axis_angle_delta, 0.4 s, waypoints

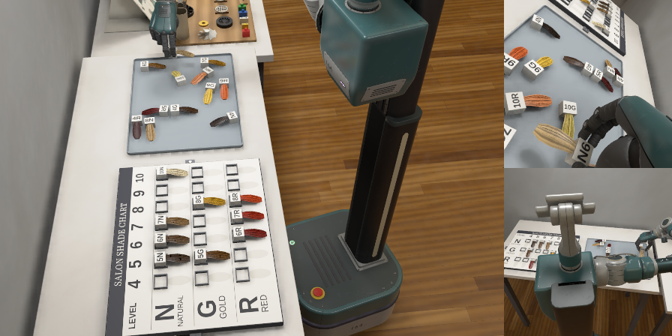R 410 -452 73, 0 -1 -100, 41 91 0, 23, tips 15 29 124, 24 67 125, 6 67 125, -10 42 57, -22 42 51. Base. Camera 669 978 1070, -23 -65 -73, -94 34 0

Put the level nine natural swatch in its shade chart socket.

position: 3.2 10.0 0.8; rotation: 0.11 0.04 0.99 2.0; gripper: 0.9; thumb: 0.1 1.4 -0.4; index: -0.1 -0.5 -0.1; middle: -0.1 -0.7 -0.2; ring: 0.0 0.0 0.0; little: 0.1 0.0 0.0
base: 0.0 0.0 0.0
